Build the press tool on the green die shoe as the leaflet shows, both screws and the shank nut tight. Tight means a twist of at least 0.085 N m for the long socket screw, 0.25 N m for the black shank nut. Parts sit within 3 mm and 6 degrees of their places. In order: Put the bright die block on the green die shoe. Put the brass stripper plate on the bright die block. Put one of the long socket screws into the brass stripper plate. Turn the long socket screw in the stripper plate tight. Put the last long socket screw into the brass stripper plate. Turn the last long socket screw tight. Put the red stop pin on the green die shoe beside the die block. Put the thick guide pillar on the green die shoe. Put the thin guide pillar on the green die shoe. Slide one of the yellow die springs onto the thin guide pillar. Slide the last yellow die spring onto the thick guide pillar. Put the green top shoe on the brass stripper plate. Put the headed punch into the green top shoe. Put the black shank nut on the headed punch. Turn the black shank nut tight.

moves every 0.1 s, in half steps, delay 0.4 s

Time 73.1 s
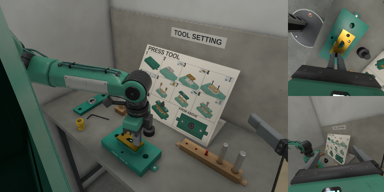C533 R566557322480507598598505519110e531589194 L493620357498600498537503593009e405558380

hold
L499504499501500501500
hold
L499498499500500500500
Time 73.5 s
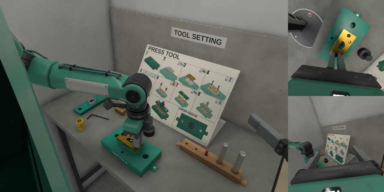C533 R566557322480507598598505519110e531589194 L493622357498600498537503593009e405559379

hold
hold
hold
hold
